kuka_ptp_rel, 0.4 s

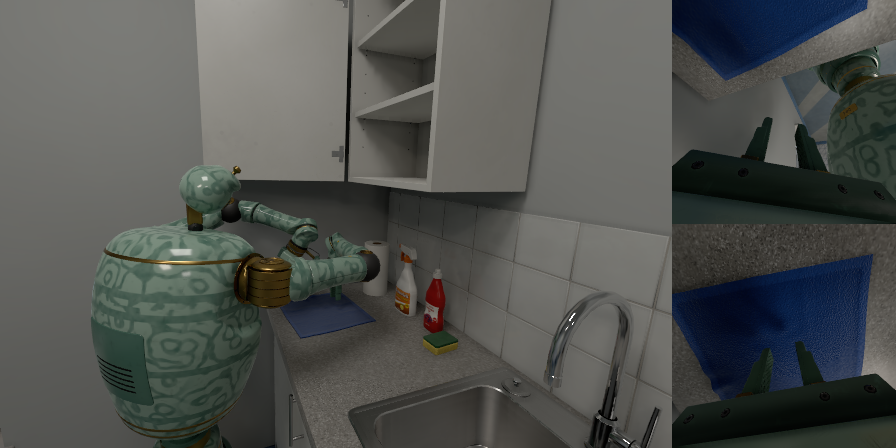R joints 93 31 -88 79 -130 115 46, 551 -195 61, -6 -4 -100, -59 -80 7, 33. L joints 122 -15 -108 74 -102 130 -45, 374 -49 162, -16 45 -88, -98 -21 7, 33. Torso joints 323. Camera -492 -658 562, 90 40 -18, 41 -91 2

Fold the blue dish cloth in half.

R: PTP_REL {A1 1.03, A2 -13.81, A3 -0.04, A4 -23.44, A5 -2.12, A6 -11.68, A7 -12.04}
L: PTP_REL {A1 -8.90, A2 10.68, A3 0.13, A4 -2.68, A5 -2.93, A6 -10.27, A7 15.42}
